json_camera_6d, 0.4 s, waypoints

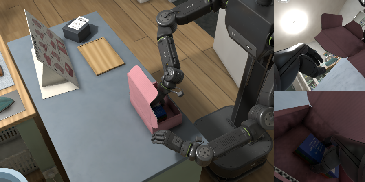R 89 90 1535, 4 66 75, -89 36 -28, 47, tips 12 9 104, 20 68 105, 5 68 105, -9 35 46, -18 35 43. L 82 193 1326, -72 12 68, 54 71 45, 12, tips 13 -27 104, 18 -52 105, 3 -52 105, -10 -52 102, -23 -54 92. Base. Camera 2089, -5 -66 -75
{"right": {"position": [0.089, 0.090, 1.535], "rotation": [0.451, 0.657, -0.604, -0.892, 0.359, -0.275], "gripper": 0.047, "thumb": [0.012, 0.009, 0.104], "index": [0.020, 0.068, 0.105], "middle": [0.005, 0.068, 0.105], "ring": [-0.009, 0.035, 0.046], "little": [-0.018, 0.035, 0.043]}, "left": {"position": [0.082, 0.193, 1.326], "rotation": [0.430, -0.689, 0.584, 0.540, 0.714, 0.445], "gripper": 0.012, "thumb": [0.013, -0.027, 0.104], "index": [0.018, -0.052, 0.105], "middle": [0.003, -0.052, 0.105], "ring": [-0.010, -0.052, 0.102], "little": [-0.023, -0.054, 0.092]}, "base": [0.000, 0.000, 0.000]}

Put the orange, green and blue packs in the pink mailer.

{"right": {"position": [0.089, 0.094, 1.541], "rotation": [0.450, 0.655, -0.606, -0.892, 0.366, -0.266], "gripper": 0.032, "thumb": [0.014, 0.028, 0.101], "index": [0.019, 0.060, 0.104], "middle": [0.005, 0.058, 0.103], "ring": [-0.009, 0.036, 0.046], "little": [-0.018, 0.035, 0.043]}, "left": {"position": [0.078, 0.176, 1.341], "rotation": [0.422, -0.692, 0.585, 0.542, 0.710, 0.449], "gripper": 0.012, "thumb": [0.013, -0.027, 0.104], "index": [0.018, -0.052, 0.105], "middle": [0.003, -0.052, 0.105], "ring": [-0.011, -0.052, 0.102], "little": [-0.023, -0.054, 0.092]}, "base": [0.000, 0.000, 0.000]}
